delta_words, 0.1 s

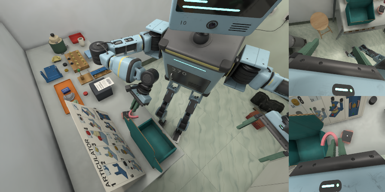R -52 645 395, -40 87 -29, -59 0 81, 9. L 390 497 169, -49 86 -12, -24 0 97, 110. Base. Camera 781, 1 80 60, 100 -1 0

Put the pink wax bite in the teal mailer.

R right 36 down 13 near 34 tipnear 1 ccw 1 tipleft 1 close 2 L right 0 tipaway 0 B500500500
